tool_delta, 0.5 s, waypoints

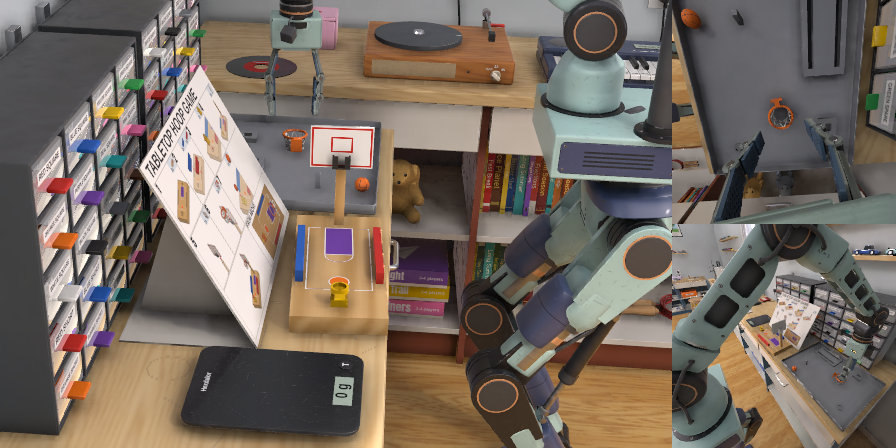R -58 703 1909, -1 100 1, -99 -1 -13, 72. Base. Camera 795, 2 45 89, 100 -4 0

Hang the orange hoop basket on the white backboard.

R516498509500500497500 B500500500
